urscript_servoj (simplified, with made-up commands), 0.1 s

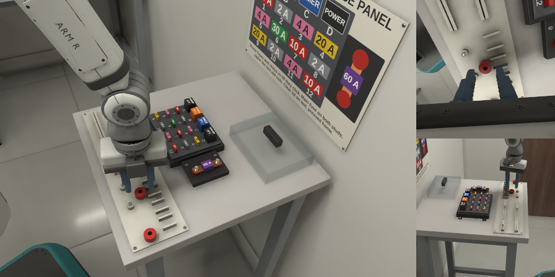R joints 36 26 131 0 23 -94, 373 -229 47, 0 0 -100, 84 -54 0, 33. Torso joints 485. Camera 153 -598 626, 51 46 -73, 70 -71 5
servoj([0.6332, 0.4477, 2.2880, 0.0058, 0.4087, -1.6438])
rq_move(179)
set_torso([0.485])

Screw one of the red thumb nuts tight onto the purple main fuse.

servoj([0.6334, 0.4469, 2.2925, 0.0066, 0.3995, -1.6456])
